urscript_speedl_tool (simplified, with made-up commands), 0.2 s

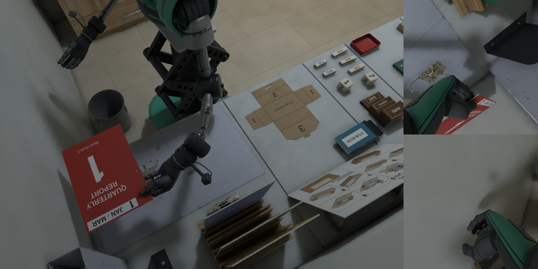R -643 910 867, -25 -25 -94, -65 76 -3, 30, tips 15 24 124, 21 70 125, 4 70 125, -12 70 121, -27 72 109. L -219 844 253, -86 -11 -50, 8 -99 9, 0, tips 15 -41 124, 21 -53 125, 4 -52 125, -13 -51 120, -27 -49 108. Base. Camera 1824, -4 88 47, 100 5 0

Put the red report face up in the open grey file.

right: speedl(in_tool([0.000, 0.000, 0.000, 0.00, 0.00, 0.00]), a=5)
right: rq_move(174)
right: set_thumb([0.000, 0.000, 0.000])
right: set_index([0.000, 0.000, 0.000])
right: set_middle([0.000, 0.000, 0.000])
right: set_ring([0.000, 0.000, 0.000])
right: set_little([0.000, 0.000, 0.000])
left: speedl(in_tool([0.062, -0.167, 0.029, -0.03, -0.01, -0.01]), a=5)
left: rq_move(255)
left: set_thumb([0.000, 0.000, 0.000])
left: set_index([0.000, 0.000, 0.000])
left: set_middle([0.000, 0.000, 0.000])
left: set_ring([0.000, 0.000, 0.000])
left: set_little([0.000, 0.000, 0.000])
set_base([0.000, 0.000, 0.00])
